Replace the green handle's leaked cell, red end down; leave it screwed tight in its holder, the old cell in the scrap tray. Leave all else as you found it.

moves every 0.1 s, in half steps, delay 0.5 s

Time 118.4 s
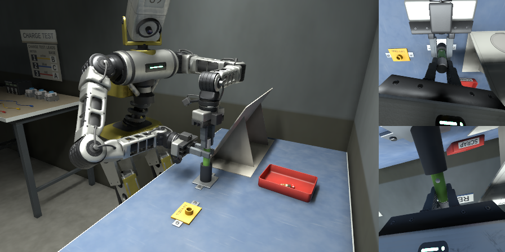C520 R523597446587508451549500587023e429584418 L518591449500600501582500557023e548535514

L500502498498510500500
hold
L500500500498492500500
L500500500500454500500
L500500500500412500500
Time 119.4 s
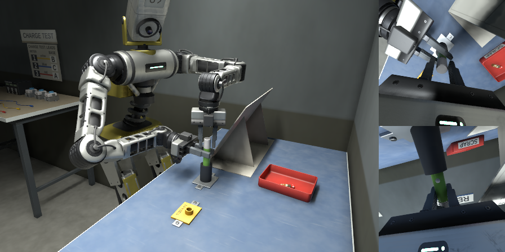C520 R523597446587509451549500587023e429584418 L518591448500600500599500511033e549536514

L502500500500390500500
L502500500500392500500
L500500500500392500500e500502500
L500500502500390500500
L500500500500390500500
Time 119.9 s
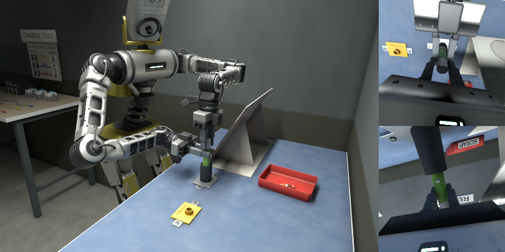C520 R523597446587509451549500587023e429583418 L518591448500600500541500591033e548536514

L500500500500390500500e497504496
L498500500500390500500
L500500500500390500500
L500502500500390502500e500502500
L500500500500390502500
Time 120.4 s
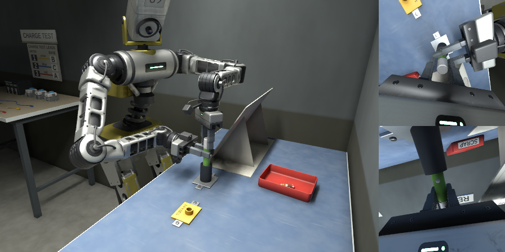C520 R523597446587509451549500587023e429584418 L519591448500600499443501582033e548538514

L502500500500398500500
L500500500500436500500
hold
hold
L500500500500500500467
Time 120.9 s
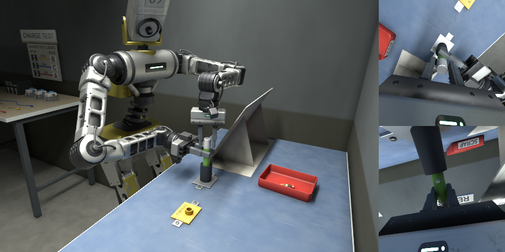C520 R523597446587509451549500587023e429584418 L518591448500600500400500492033e548539514

hold
hold
hold
L500500500500508500500
L500500500500546500500
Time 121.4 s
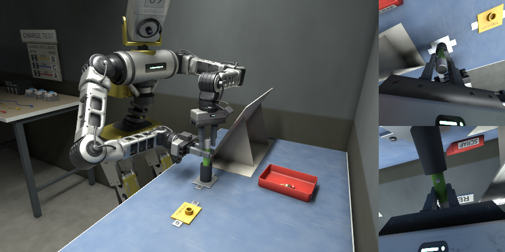C520 R523597446587509451549500587023e429584418 L518591449500600500411500455024e548539514

L500500500500588500500
L500500500500606500500e500492498
L500500500500610500500
L502500500500610500500
L502500500500610500500e502488502
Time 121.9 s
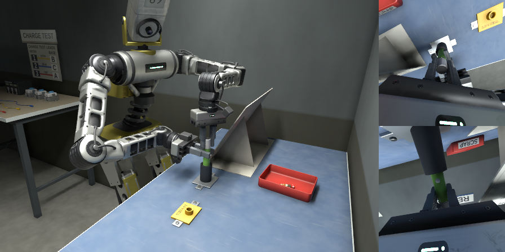C520 R523597446587509451549500587023e429584418 L518591448500600500405500468023e548539514

L502500500500610500500
L502500498500610500500
L502500498498610498500
L502500498498608500500
L502500498498608500500
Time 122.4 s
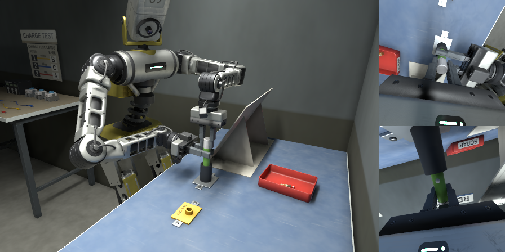C520 R523597446587509451549500587023e429584418 L518591449500600500424500565023e548537514

L502500498498610500500e502490502
L502500498498610500500
L502500498498610500500
L500500498498610500500
L500500498498610500500
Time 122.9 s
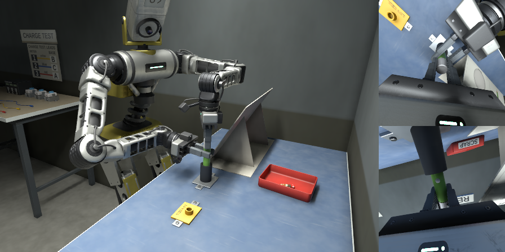C520 R523597446587509451549500587023e429584418 L518591449500600501516499599023e548537514

L500500498498610500500e500492498
L500500498498602500500
L500500498498564500500
hold
hold
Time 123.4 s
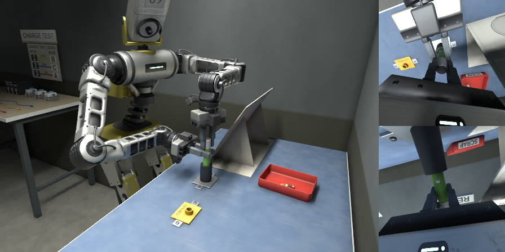C520 R523597446587509451549500587023e429584418 L518591449500600501593500536023e548536514

hold
L500500498500500500510
hold
hold
hold
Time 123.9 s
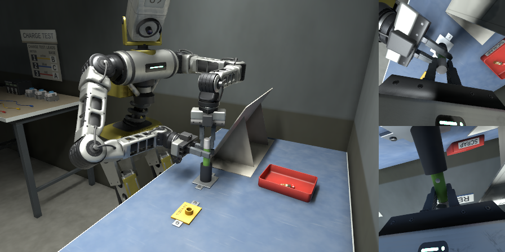C520 R523597446587509451549500587023e429584418 L518591449500600500599500487023e549535514

L500500500498476500500
L500500500498436500500
L500500500500408502500
L500500500500400502500e500502500
L500500500500398500500
L500500500500398500500
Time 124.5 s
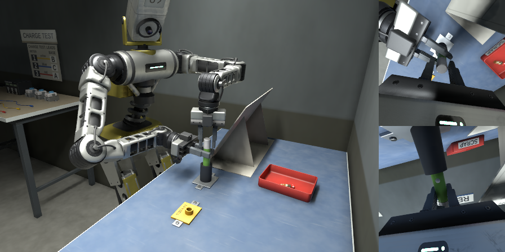C520 R523597446587509451549500587023e429584418 L518591448500600500599500489033e549535514

L500500500500398500500e500500500
L500500500500398500500
L500500500500400500500
L500500500500400500500
L500500498500398500500e497502496
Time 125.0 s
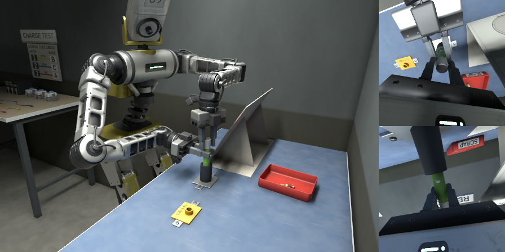C520 R523597446587509451549500587023e429584418 L518591449500600500572500569033e549536514

L500500500500398500500
L500500500500398500500
L500500500500398502500e500500500
L500502500500398502500
L502500500500398500500
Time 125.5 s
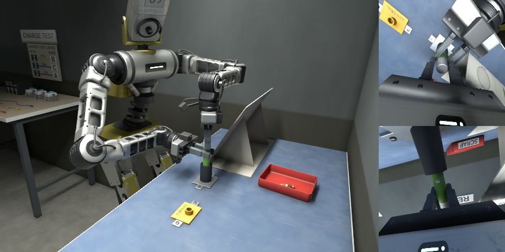C520 R523597446587509451549500587023e429584418 L518591448500600499485501599033e548537514

L500500500502400500500
L500500500500400500500
L500500500500398500500e500502500
L500500500500398500500
L500500500500422500500
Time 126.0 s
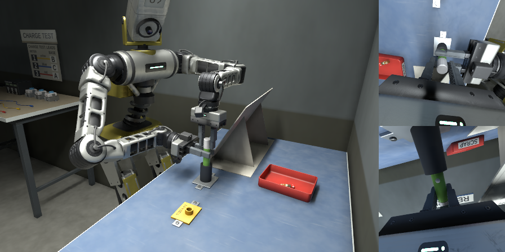C520 R523597446587509451549500587023e429584418 L518591448500600500410500544033e548538514

L500500500500462500500
hold
hold
L500502500500502500467
hold
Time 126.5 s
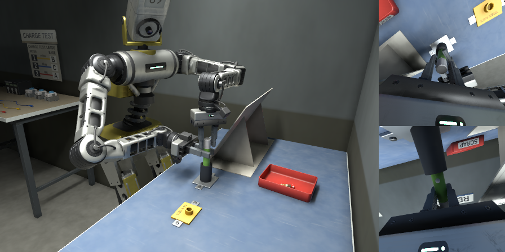C520 R523597446587509451549500587023e429584418 L518591448500600500411500453033e548539514

hold
hold
L500500500500524500500
L500500500500568500500
L500500500500598500500e502490502
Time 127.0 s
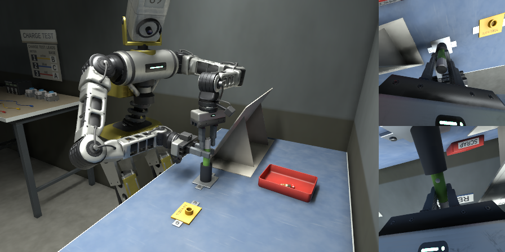C520 R523597446587509451549500587023e429584418 L518591448500600500416500446023e548540514

L500500500500606500500
L500500500500608500500
L500500500500608500500
L502500500500608500500
L502500500500608500500e502490502
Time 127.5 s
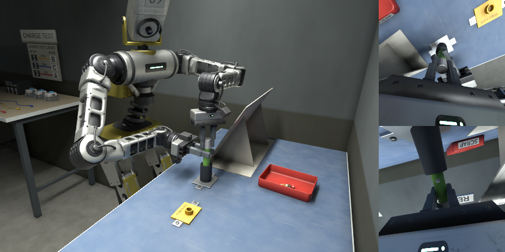C520 R523597446587509451549500587023e429584418 L518591448500600500401500486023e548539514

L502500500500608500500
L502500500500610500500
L502500500500610500500
L502500498500608500500e500492500
L502500498498608498500
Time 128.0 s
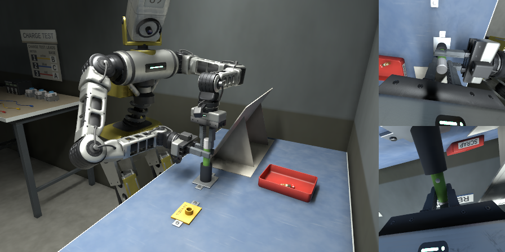C520 R523597446587509451549500587023e429584418 L518591449500600500437500577023e548537514

L502500498498608500500
L502500498498608500500
L502500498498608500500e500496498
L502500498498608500500
L502500498498608500500
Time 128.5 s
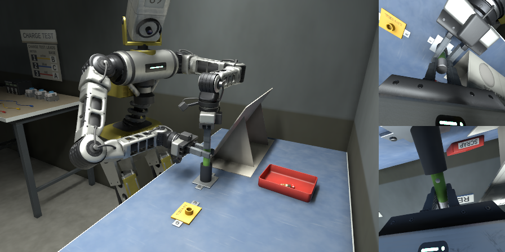C520 R523597446587509451549500587023e429584418 L518591449500600500534500594023e548536514

L500500498498594500500
L499500496498566500500e500496500
L498500498500540500500
L498500498500520500500
hold
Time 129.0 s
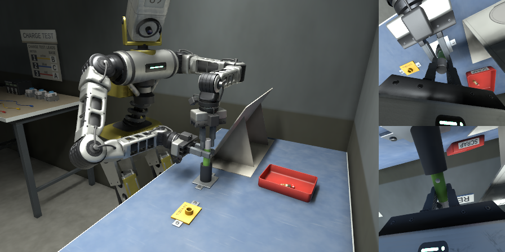C520 R523597446587509451549500587023e429584418 L518591449500600501598500521023e549536514

hold
R502500500500496500537 L498500498498502500537
hold
L500502500500502500500
hold
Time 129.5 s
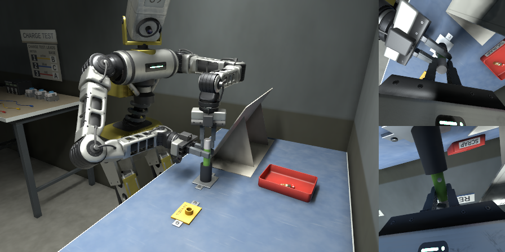C520 R522597446586509450550500587023e429584418 L519591449500600500599500488023e548535514

L500498500
R493498505 L500486500
R479498511 L500472500
R462496519 L500452502498500498500
R451492523e478504501 L499436504492500499500
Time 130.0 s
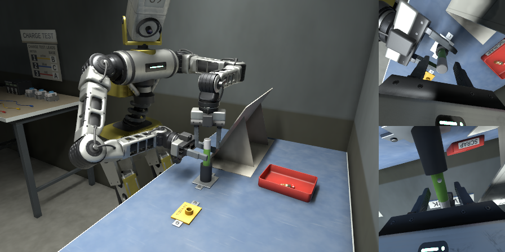C520 R522597446587509451549500587060e429583418 L518592448500600500599500487060e549535514

R442488516 L497434510483500496500
R438484507 L498438514477500493500e523466535
R439482494 L496444515473500492500e526466545
R456486490 L496454517471500494500
R481492495 L497474510481500497500
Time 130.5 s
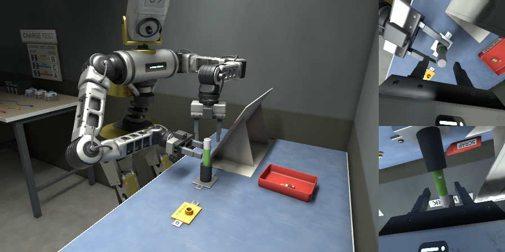C520 R515596450587509452548500587060e425584418 L518582449500600497599499487060e550531515

hold
hold
R500502498
hold
hold
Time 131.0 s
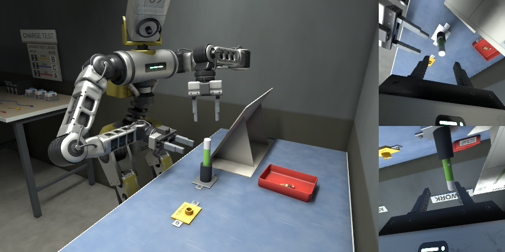C520 R502592450587509452548500587060e416581416 L517568453506596474599491488060e555524525

hold
hold
hold
hold
hold
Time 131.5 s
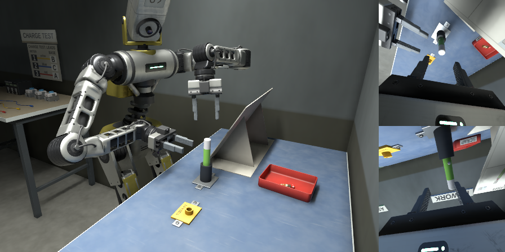C520 R502592449587509452549500587060e416581416 L517568453506597475599491488060e555524525

hold
hold
hold
hold
hold
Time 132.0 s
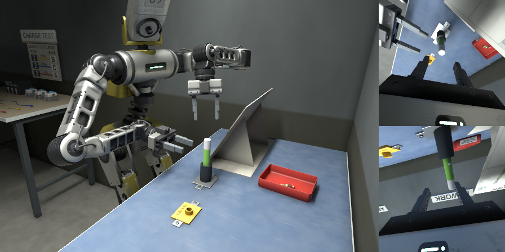C520 R502592449587509452549500587060e416581416 L517568453506597475599491488060e555524525

done
